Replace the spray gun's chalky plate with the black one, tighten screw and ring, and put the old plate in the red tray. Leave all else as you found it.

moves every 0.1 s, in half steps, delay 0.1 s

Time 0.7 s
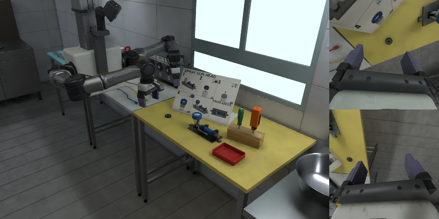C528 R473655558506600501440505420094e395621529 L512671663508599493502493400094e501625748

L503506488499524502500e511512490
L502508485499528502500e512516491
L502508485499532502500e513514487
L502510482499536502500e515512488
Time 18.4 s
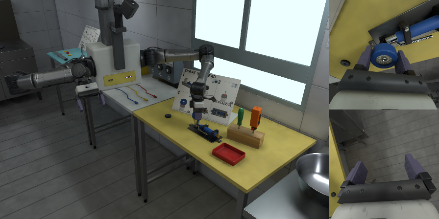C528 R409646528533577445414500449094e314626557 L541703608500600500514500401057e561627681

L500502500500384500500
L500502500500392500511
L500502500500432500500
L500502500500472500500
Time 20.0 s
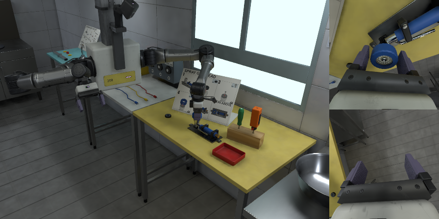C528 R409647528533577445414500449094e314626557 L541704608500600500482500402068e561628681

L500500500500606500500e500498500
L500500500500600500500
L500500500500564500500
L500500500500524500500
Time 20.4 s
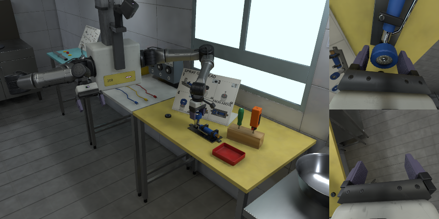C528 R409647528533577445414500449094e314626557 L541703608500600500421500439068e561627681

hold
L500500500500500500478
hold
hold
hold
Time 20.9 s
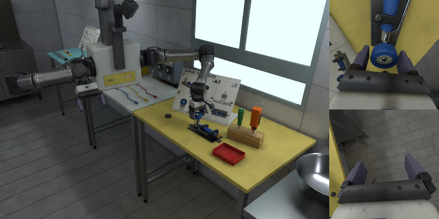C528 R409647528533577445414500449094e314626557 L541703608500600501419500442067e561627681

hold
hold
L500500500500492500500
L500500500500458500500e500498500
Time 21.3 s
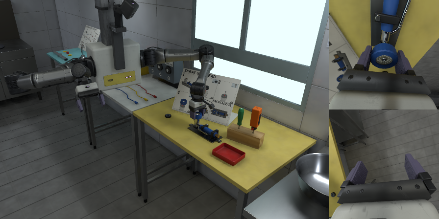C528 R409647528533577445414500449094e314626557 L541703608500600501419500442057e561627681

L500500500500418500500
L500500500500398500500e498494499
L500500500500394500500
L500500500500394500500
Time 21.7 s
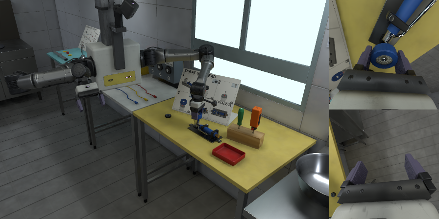C528 R409647528533577445414500449094e314626557 L541703608500600500455500411057e561627681

L500500500500392500500
L500500500500392500500e500498500
L500500500500394500500
L500500500500394500500
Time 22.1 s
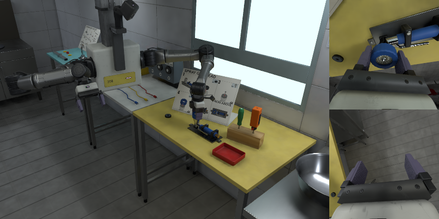C528 R409646528533577445414500449094e314627557 L541703608500600500529500404057e561627681

L500500500500400500500
L500496500500434500500
L500492500
L500492500
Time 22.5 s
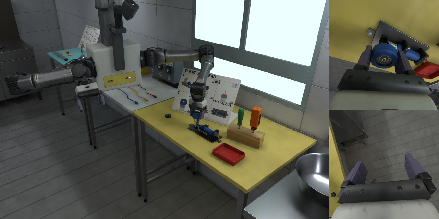C528 R409647528533577445414500449094e314627557 L541703608500600500581500442057e561628682

hold
hold
hold
L500482500e499486502
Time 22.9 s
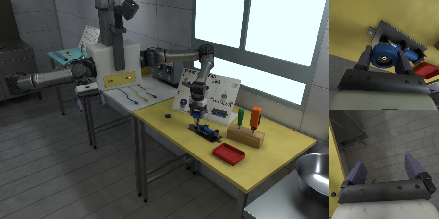C528 R409647528533577445414500449094e314627557 L541702608500600500582500443057e561628682

L501464498500502500500
L497456486500516500500
L488462469500534500500
L475478438500546500500
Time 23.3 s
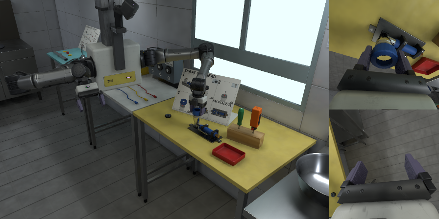C528 R409647528533577445414500449094e314627557 L541695606500600500578500437057e561625682

L464496410501550498500
L455512390500552500500
L452524383500552500500e463506378
L460556402498554499500e461522391
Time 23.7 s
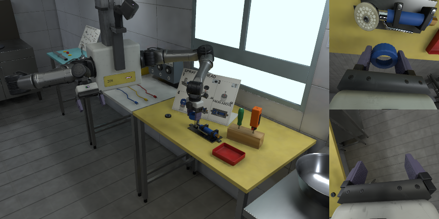C528 R409646528533577445414500449094e314627557 L533695587499600500550501414057e558623664

R500500500 L471586428498554499500
L486604466498552499500
L495602490500552500500
L502578501500548500500
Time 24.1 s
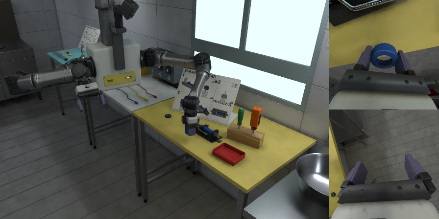C528 R409646528533577445414500449094e314626557 L528712574500600500514500401057e551631646

L502554501498542499500
L503532499497526501500
L502524501
hold
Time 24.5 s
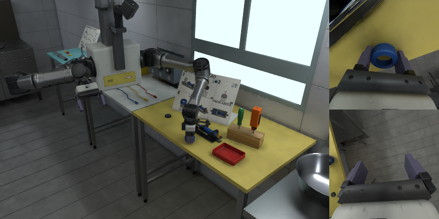C528 R409646528533577445414500449094e314626557 L528723574500600500489500401057e550639644

L500504500
hold
hold
L500502500500500500517
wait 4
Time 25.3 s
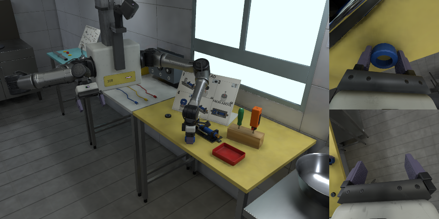C528 R409647528533577445414500449094e314626557 L528724574500600500489500401060e549640644

hold
L500488500
L500470500
L502446501498504499500
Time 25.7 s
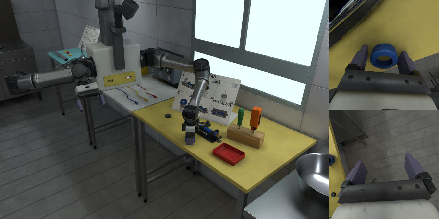C528 R409647528533577445414500449094e314626557 L528723574500600500489500401074e550639644

L505424508499510497500
L514410523497514493500e517440537
L527408547495516490500
L549412561489516484500
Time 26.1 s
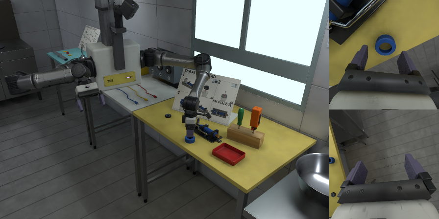C528 R409646528533577445414500448094e314627557 L529709576502600498483499401074e552631648

L571416560488516478500
L590420541487516475500
L604422518487516475500
L612424498487516475500e508476555
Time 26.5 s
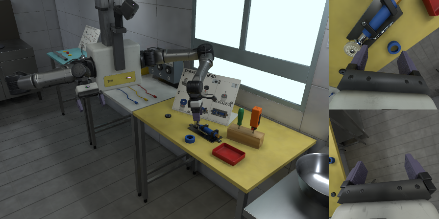C528 R409647528533577445414500448094e314627557 L543691588516598489471494404074e558621667

L615426489487514475500e503476537
L616430480490514475500
L617434474491514476500
L616438464492516479500
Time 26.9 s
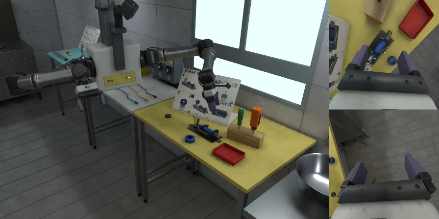C528 R409647528533577445414500448094e314627557 L566676586530593478460491409074e559617676

L618444458494514480500
L618450453495514481500
L617454448495514481500
L608466447497514482500e483500436
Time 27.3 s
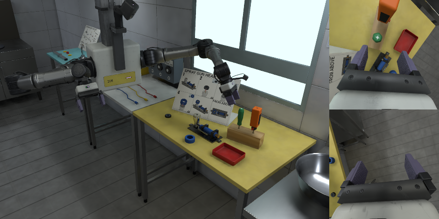C528 R409647528533577445414500449094e314627557 L591664578540587471449494414074e558616672

L595482449500514486500
L572498455502510489500
L547510466
L525512478
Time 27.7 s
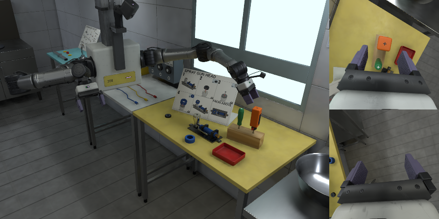C528 R410646528533577445414500449094e314626557 L611659569545583467441500419074e555618658

hold
hold
hold
hold
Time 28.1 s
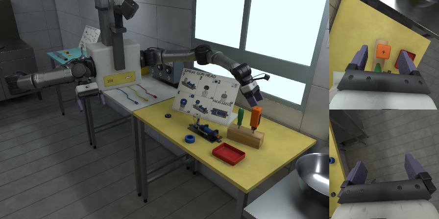C528 R409647528533577445414500449094e314626557 L614661566546582466441500419074e553620653

L503514495
L507530493
L508548491
L509556494
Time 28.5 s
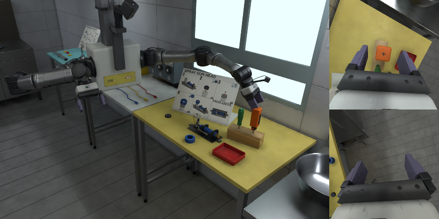C528 R409646528533577445414500449094e314626557 L615665565546582466441500419074e553622651

L509558494
L509554494
L507544493
L505532496
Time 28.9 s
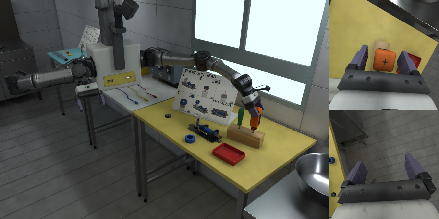C528 R409647528533577445414500449094e314626557 L617676564546582466441500419074e552628648

L503516499
hold
L500500500
L501500498500502500460
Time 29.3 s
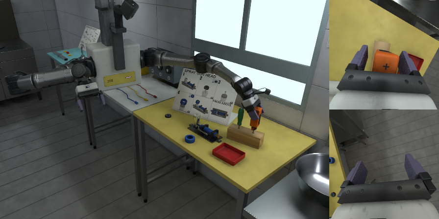C528 R409647528533577445414500449094e314626557 L617679563546582466441500419074e551631646

L500500500500502500460
L500500500500500500460
L500500500500498500460
L500500500500500500462
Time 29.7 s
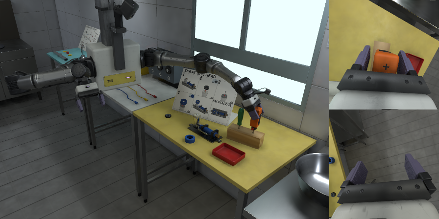C528 R409647528533577445414500449094e314626557 L618679563546582466441500419059e551631646

hold
hold
hold
hold
hold
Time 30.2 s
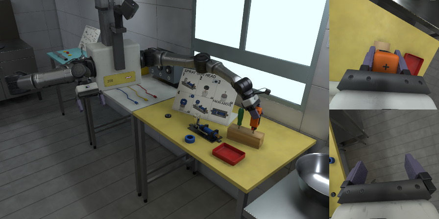C528 R409647528533577445414500449094e314626557 L617679563546582466441500420042e551631646

R518504504500484504494 L500482500
R540510511501466506500 L500462500
R570514520504452500500 L501438498
R589518527510444495500 L501428498
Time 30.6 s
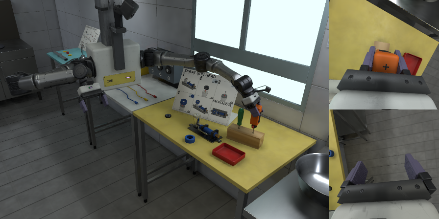C528 R415648529539578451423498436090e316627556 L617675563546582466441500420042e551630647

R602522533512440489500 L501420498
R607522533512438484500e557518472 L500422500501502498500
R609522532513438480500e562520472 L494424501509518494500
R609520532512438477500e566532473 L482432503517534492500e499462513
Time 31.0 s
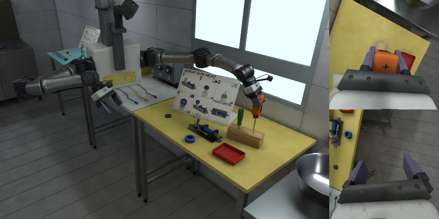C528 R436652536561577480458510410088e326630550 L617659563546582466439501421042e550623647

R608520534509440475500 L448450508519546495500e513458543
R607520536506440471500 L415470516518552502500e525462570
R606520537507442466500 L391488524516556508500e527476578
R606518535506444464500 L379490524514560511500e521484572
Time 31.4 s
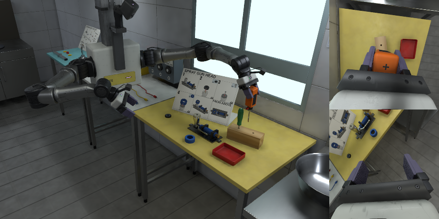C528 R458657543575565514502519402088e341638545 L605650565536586463417512446042e553615655

R607518533505446461500 L376490522510560511500
R604518534505448458500 L375490524509560512500
R604518534506452457500 L377490525505560510500
R602518533505454454500 L375490526503562511500
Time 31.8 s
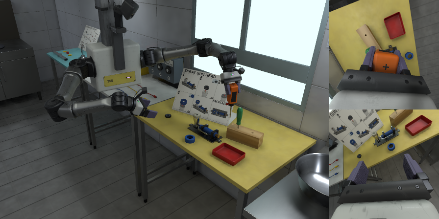C528 R479660550578541547544517412088e362655544 L579648570513590458401508486042e557613668

R602516533504456451500 L377488525498562511500
R598514535503460453500 L375488524495562509500
R589510543507472466500 L375490524492560509500e506506525
R572506547509486482500 L374490525489560510500e505506519
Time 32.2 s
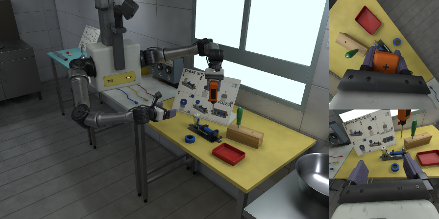C528 R500663558569514571571501430088e390670552 L553646575489589456405503530042e559615676

R550504540 L375488524486560510500e504508517
R531502529501498498500 L377488520485556509500
R515500514 L392490499489536510500
L412492479495518509500
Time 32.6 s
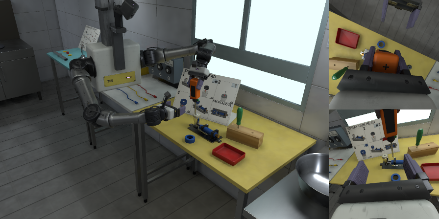C528 R510664565566508574575500433088e403672558 L528644580466584457423502564042e560616679

L437496468499506506500
L463498472
L484498483
hold
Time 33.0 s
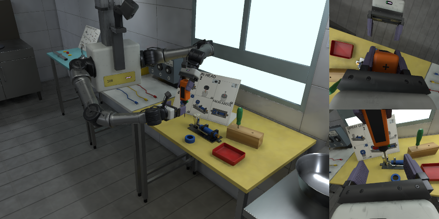C528 R510664565566509574575500433088e403672558 L517644574462582458426500567042e558616672

hold
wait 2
R502498501
R501496506498498499500e496484491
R503494511499496497500e493468484
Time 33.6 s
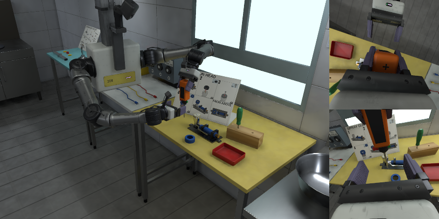C528 R510664566566509574575500433088e403672558 L517644574462582457426500567042e558616671

R501494510e490458478
Re489452477
R498502496e489448477
R497502489501502503500e490454482
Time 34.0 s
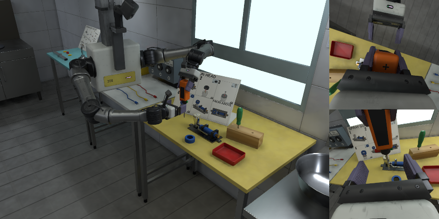C528 R510663568565508575576499435088e401664554 L517644574462582457426500567042e558616671

R497504486501504503500e490468486
Re493482493
hold
R500500500
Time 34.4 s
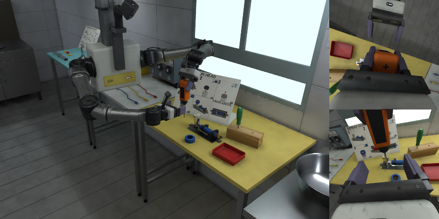C528 R510664566567509574574500433088e400657551 L517644574462582457426500567042e558616671

hold
hold
R513500513
R530500528
R545500545
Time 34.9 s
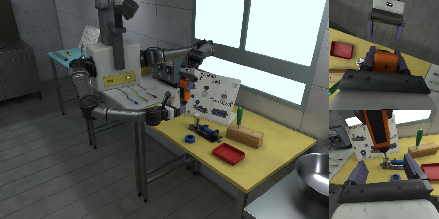C528 R510664566567509574574500433088e400657552 L517644574462582457426500567042e558616671

R551500550500502500500
R544500543
R531500529
R524500508
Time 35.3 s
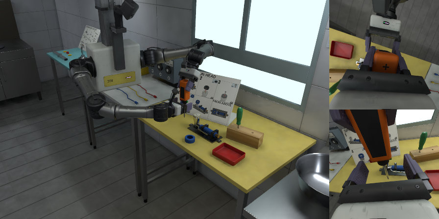C528 R520664576567509574574500433088e408658555 L517644574462582458426500567042e558616671

R520498491
R518498483
R516498486
R511500490 L500498500501500503500
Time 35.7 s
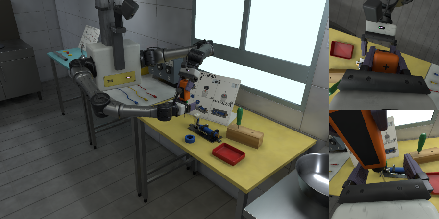C528 R524664575567509574574500433088e413657558 L517644574462582457426501567042e558616671

R504500498
R493500507
R481500512
R468500502
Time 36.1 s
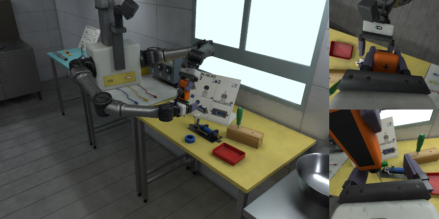C528 R525664575567509574574500433088e414657559 L517644574461582458426500567042e558616671

R459500482
R449500464e453496473
R446500455
R454500457
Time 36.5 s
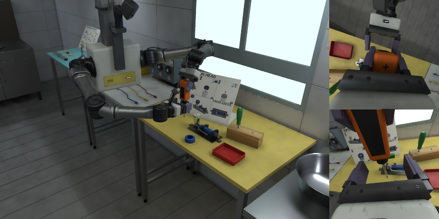C528 R517664572567509573574500432088e405658554 L517644574461582458426500567042e558616671

R470500469
R486500484
L502498501
hold
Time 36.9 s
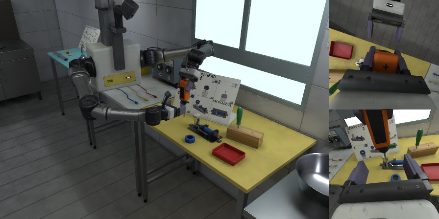C528 R510664566567509574574500433088e399657551 L517644574461582458426500567042e558616671

hold
L509500512502494501500
L521502527502486501500
L536504548502482501500
L548506563501480498500e511506577
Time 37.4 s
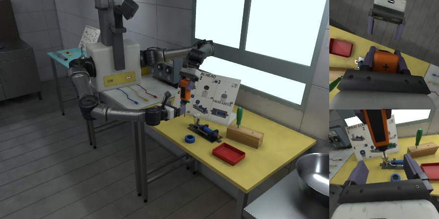C528 R510664565567509574574500433088e399657551 L519644576463582456423499564042e559616674

L560508577499478497500e510512598
L566510588499478497500e506522607
L564510587499478497500
L559510576498478499500
